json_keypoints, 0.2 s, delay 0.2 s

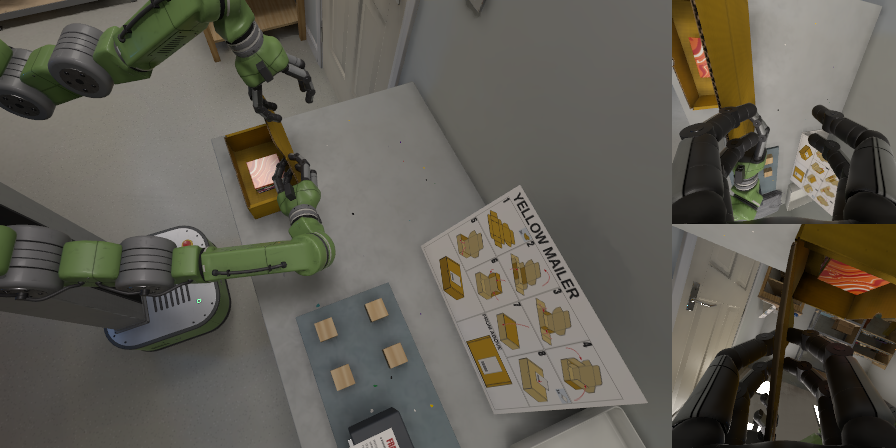R 619 -81 170, 11 96 -25, -92 0 -39, 0, tips 18 -4 145, 18 8 146, -18 4 145, -18 -9 146. L 647 -18 307, 35 -12 -93, 94 7 34, 58, tips 18 37 146, 18 -37 146, -18 -37 147, -18 37 147. Base. Camera 554 -523 885, 15 34 -93, 94 -33 3
{"right": {"points": [606.0, -196.4, 199.8, 628.5, -81.0, 173.8, 610.1, -80.9, 165.9], "thumb": [18.4, -4.4, 145.3], "index": [18.4, 7.9, 146.5], "middle": [-18.4, 3.6, 145.3], "ring": [-18.4, -8.6, 146.4]}, "left": {"points": [604.6, -3.4, 418.2, 683.3, -14.8, 320.2, 610.1, -20.2, 293.3], "thumb": [18.2, 37.2, 146.5], "index": [18.4, -36.9, 146.3], "middle": [-18.4, -37.2, 146.6], "ring": [-18.4, 37.1, 146.8]}, "base": [0.0, 0.0, 0.000]}

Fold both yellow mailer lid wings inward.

{"right": {"points": [605.7, -196.4, 194.8, 629.3, -81.1, 169.3, 611.3, -81.1, 160.7], "thumb": [18.3, 21.7, 127.6], "index": [18.4, -32.2, 117.4], "middle": [-18.4, -30.6, 119.5], "ring": [-18.4, 31.3, 118.2]}, "left": {"points": [606.3, -2.4, 400.4, 684.5, -14.2, 302.0, 610.8, -19.7, 275.4], "thumb": [18.1, 37.5, 146.5], "index": [18.4, -37.2, 146.3], "middle": [-18.4, -37.1, 146.3], "ring": [-18.4, 37.1, 146.7]}, "base": [0.1, 0.0, 0.000]}
